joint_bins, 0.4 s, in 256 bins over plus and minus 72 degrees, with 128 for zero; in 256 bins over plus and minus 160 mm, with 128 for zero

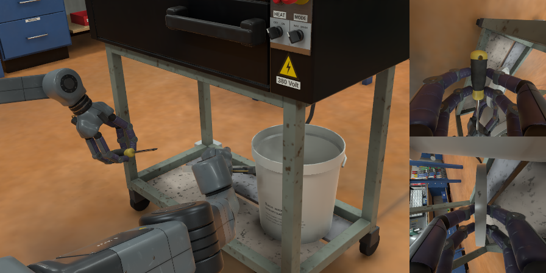R joints 73 -11 -118 31 -8 -1 -70, 860 303 261, 65 61 -45, -32 -32 -89, 1, tips 22 -9 176, 22 11 174, -22 10 174, -22 -10 176. L joints 56 83 -66 82 -77 54 7, 672 512 307, 44 -19 -87, 88 30 38, 26, tips 22 24 175, 22 -21 175, -22 -18 175, -22 20 175. Torso joints 16. Camera 83 -572 931, 57 69 -44, 75 -66 -6

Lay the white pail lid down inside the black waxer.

115 118 144 104 124 138 111 0 128 128 128 128 128 128 128 128 128 128 128 128 128 128 128 128 128 128 128 18 128 128 128 128 128 128 128 128 128 128 128 128 128
